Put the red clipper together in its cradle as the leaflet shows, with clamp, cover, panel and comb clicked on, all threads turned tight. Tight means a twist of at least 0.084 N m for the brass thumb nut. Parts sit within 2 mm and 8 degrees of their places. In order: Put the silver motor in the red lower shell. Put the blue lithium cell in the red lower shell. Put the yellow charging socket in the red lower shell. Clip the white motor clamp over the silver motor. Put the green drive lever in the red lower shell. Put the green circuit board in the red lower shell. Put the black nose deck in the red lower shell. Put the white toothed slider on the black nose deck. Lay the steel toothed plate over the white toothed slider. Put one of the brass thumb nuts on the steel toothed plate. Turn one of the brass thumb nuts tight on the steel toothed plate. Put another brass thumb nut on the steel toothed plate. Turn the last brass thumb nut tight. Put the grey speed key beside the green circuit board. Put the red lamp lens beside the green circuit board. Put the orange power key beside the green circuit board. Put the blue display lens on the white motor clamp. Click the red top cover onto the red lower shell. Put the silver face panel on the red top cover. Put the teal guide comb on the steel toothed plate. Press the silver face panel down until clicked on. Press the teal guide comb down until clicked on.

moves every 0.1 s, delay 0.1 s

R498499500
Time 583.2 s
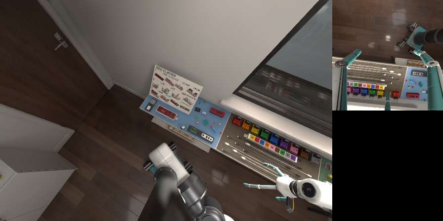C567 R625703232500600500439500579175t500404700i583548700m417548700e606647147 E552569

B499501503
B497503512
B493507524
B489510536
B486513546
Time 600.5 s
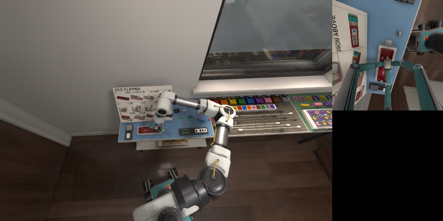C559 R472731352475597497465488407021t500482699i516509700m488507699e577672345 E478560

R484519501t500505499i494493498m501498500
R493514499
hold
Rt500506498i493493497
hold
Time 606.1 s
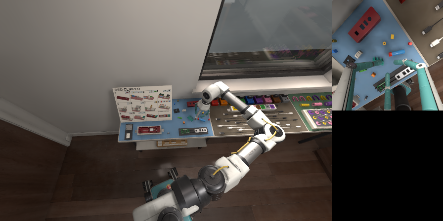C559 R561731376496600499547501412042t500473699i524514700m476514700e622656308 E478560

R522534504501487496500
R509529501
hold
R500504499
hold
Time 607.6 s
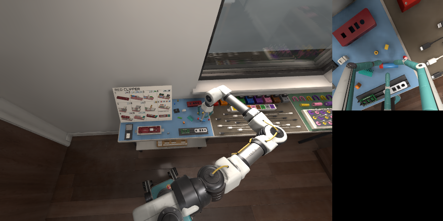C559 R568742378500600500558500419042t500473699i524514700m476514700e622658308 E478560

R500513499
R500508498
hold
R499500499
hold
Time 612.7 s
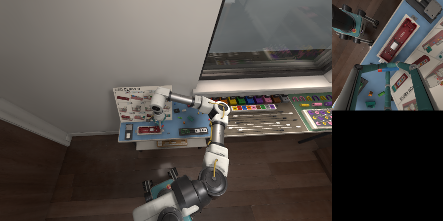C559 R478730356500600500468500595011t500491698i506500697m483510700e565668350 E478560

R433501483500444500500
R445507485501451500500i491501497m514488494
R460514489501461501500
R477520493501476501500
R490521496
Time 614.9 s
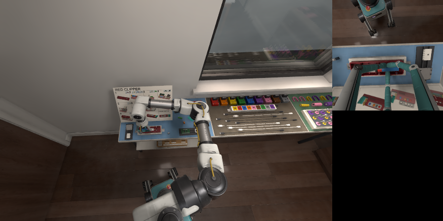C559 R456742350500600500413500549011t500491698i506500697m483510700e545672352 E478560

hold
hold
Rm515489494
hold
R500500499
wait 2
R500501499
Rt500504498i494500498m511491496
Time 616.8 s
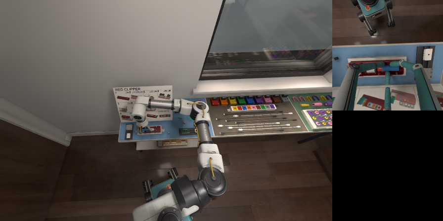C559 R456742351500600501413499549024t500483698i515507698m482510698e545673352 E478560

R500500498t500489502i508507502m488506502
R500498498t500488503i509508503m487507503
R500495498t500491503i507507503m493504503
R500491498t500497501i501503501m498501501
R500487498t500503499i494498498m506497499
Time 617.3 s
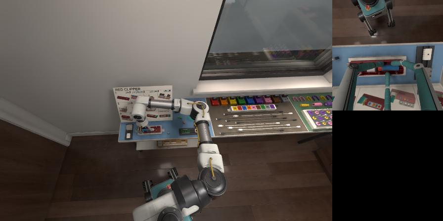C559 R456741351500600501413499549033t500479699i519509699m477513699e545672352 E478560

R500484498t500509497i487494496m514492496
R499487499m512493497
Rt500495502i507504502m497502502
R499497499
hold
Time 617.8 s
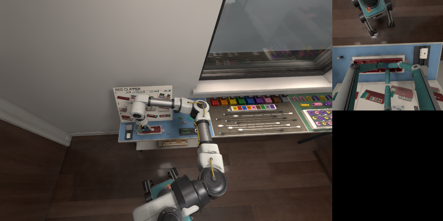C559 R456737351500600500413500549021t500482698i513507698m485509698e544670353 E478560

hold
hold
R499498500500507500500t500506500i496498500m505497500
R499498502500513500500t500511500i491495500m510494500
R499498503500518500500t500512500i490494500m510494500
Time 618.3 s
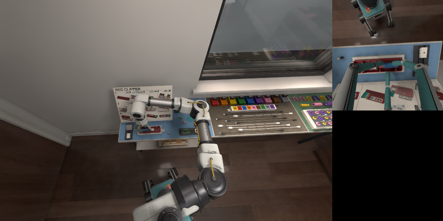C559 R456737351500600500415500552028t500481700i518510699m483510699e544670353 E478560

R499500503500520499500t500505500i492495500m504497500
R499501501500521499500t500504500i496498500m504498500
R499502500500520500500t500504499i497499499m504498499
R499503500500520500500t500511496i490494495m513493495
R500504500500519500500t500502499i498499499m502499499
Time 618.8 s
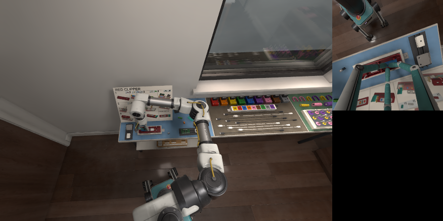C559 R456737352500600500436500577001t500494698i506504698m494503698e544671352 E478560

R500505499500514500500t500497501i502501501m498501501
R500506499i502501502
R500506499
R500505499
R500506499
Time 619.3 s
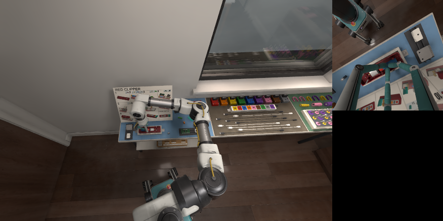C559 R455739352500600500446500584004t500491699i507504698m493504699e544672352 E478560

R500507499
Ri502501502
R501506499
Ri503501503
Ri504502503
Ri504502504
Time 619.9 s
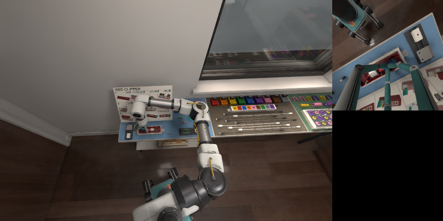C559 R455740353499600500446500584004t500491699i506503697m493504699e544673353 E478560

Ri505502504
R502496499500502499500t500494500i512506504m494503500
R504479500500505499500t500489500i518509504m490505500
R513468503500511499500i519510503
R529467508500518499500i508504500
R548478513500524499500i497499498
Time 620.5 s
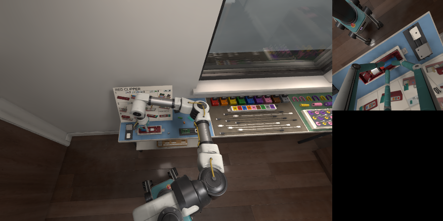C559 R457735353500600500451500587028t500481699i521511701m484509699e546670352 E478560

R561489518500527500500i494497498
R567495520500528500500i495498499
R569498520500528500500
R569499520500527499500
R569499520500527499500
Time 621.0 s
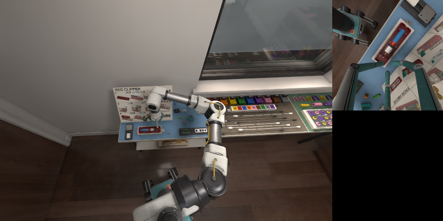C559 R481730360500600500487500599027t500480699i518510700m483509699e569668349 E478560

R569499520500527499500
R569499521500528500500
R570499521500528500500
R570499521500528499500
R570498521500528499500
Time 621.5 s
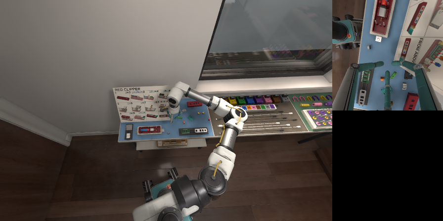C559 R514730371500600499532501595027t500480699i518510700m483509699e597665334 E478560

R569499521500527499500
R569499521500527500500
R569498521500527500500
R570498521500528500500
R570499520501528499500
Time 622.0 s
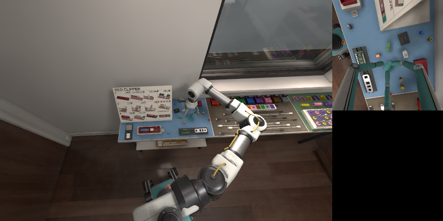C559 R544730380499600499568501574027t500480699i518510700m483509699e612661321 E478560

R568500520501528499500
R565503519501528499500
R554513516500525499500
R537527510500521499500
R520531505500515500500
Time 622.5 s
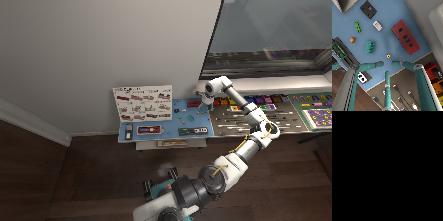C559 R571733389500600499591501541027t500480699i517510700m483510699e618659313 E478560

R508521501
hold
hold
hold
hold
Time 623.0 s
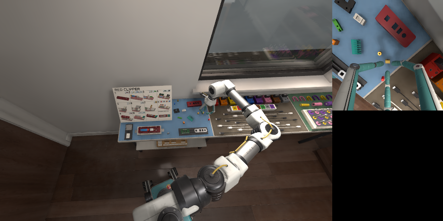C559 R575740390499600499595501532027t500480699i517510700m483510699e619660312 E478560

R499506499501500499500
R499512499
R499515499
R499512499
R499507499
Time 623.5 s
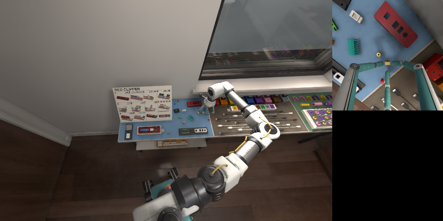C559 R575744390500600500595500532027t500480699i517510700m483509699e618660312 E478560

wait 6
R499498498
hold
hold
hold
R499498499t500505500i495497500m504498500
hold
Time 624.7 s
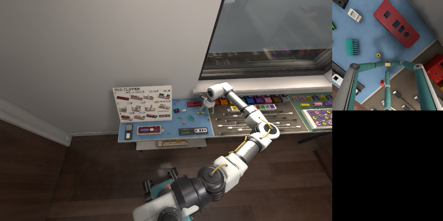C559 R574745390500600500595500532027t500480699i517510700m483509699e618661312 E478560

Ri495497500
Rt500505500i496498500m504498500
Rt500501500i499499499m500501500
Rt500504499i494496498m504498499
R500497499i494495497
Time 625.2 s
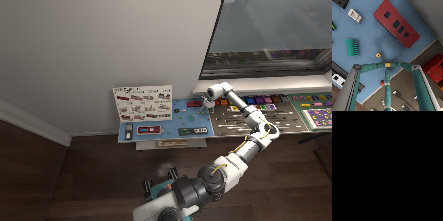C559 R574745390500600500595500532017t500486700i513508700m488507699e618661313 E478560

R500495499t500505499m505497499
R500492498i495495498
R499490498
R499488498t500504498i497494498
R499487499
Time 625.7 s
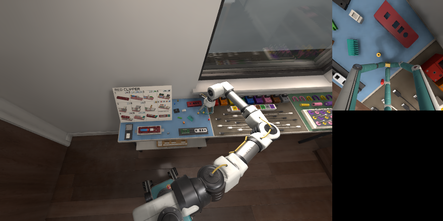C559 R574744390500600500595500532012t500486700i511509699m493505698e619660312 E478560

R500489499
hold
hold
hold
hold
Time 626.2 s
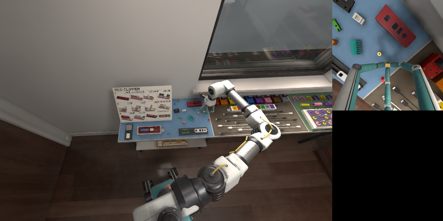C559 R575740390500600500595500532012t500486699i511508699m493504698e619660312 E478560

R494480497500509500500
R486464495500518500500e498493504
R468463490500526500500i497493499
R451475484500530500500
R437489480500533500500
R430495479500534500500
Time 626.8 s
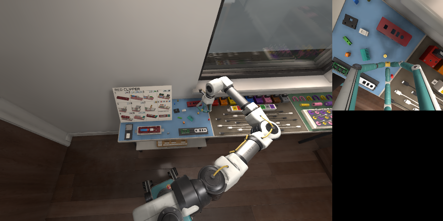C559 R563730387500600500600500501012t500486699i513507700m493504698e616659316 E478560

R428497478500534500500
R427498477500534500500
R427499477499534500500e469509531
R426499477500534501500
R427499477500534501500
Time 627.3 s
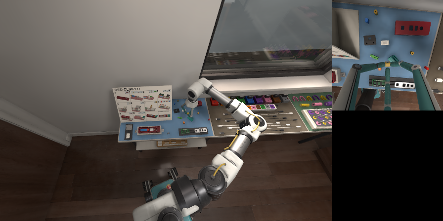C559 R532729377500600500588500453012t500486699i513507700m493504698e604663329 E478560

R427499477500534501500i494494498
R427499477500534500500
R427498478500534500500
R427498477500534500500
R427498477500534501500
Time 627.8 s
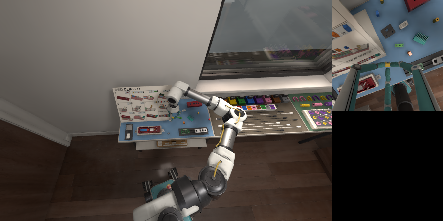C559 R501729368500600500555500416012t500486699i512507700m493504698e582668343 E478560

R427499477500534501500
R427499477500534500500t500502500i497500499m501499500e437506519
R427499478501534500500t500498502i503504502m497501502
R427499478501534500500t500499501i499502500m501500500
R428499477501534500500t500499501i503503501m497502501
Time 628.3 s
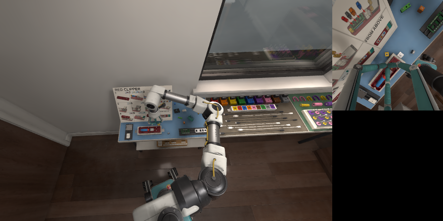C559 R470729359500600501507501400007t500489699i508504699m492505699e554671351 E478560

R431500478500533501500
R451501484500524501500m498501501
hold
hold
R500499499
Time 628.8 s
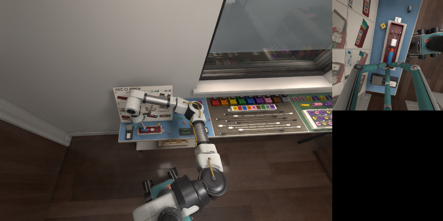C559 R450730353500600500472501404010t500489699i509506699m490506700e537672352 E478560

hold
R500499499500500500500m501499500
R511498508499503494500t500501500i499499500m502498499e501486503
R528498522496509486500t500508497i490494496m511494495e501467505
R543499534494513479500t500502500i499499500m501499500e498453506
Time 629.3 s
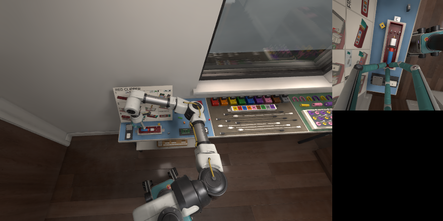C559 R452730354503600500470501405008t500490699i509505699m491505699e537668353 E478560

R550504538494516475500t500505498i494496497m507496497e493453504
R547516530495515475500i495497498m506497498e486467501
R539531517497514477500t500502499i497498499m503499499e482490499
R527533506498509483500t500501500i498499500
R515522500
